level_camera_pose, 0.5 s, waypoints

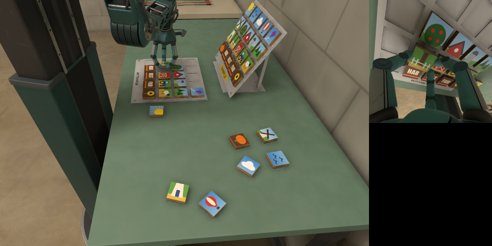R -78 516 890, -5 99 -16, 9 -16 -98, 42, tips 0 -51 154, 15 9 152, -17 10 152. Base. Camera 1378, 1 69 72, 100 -1 0
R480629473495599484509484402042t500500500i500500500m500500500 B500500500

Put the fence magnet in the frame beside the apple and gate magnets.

R480631472495599486506486401028t500507500i499499500m501500500
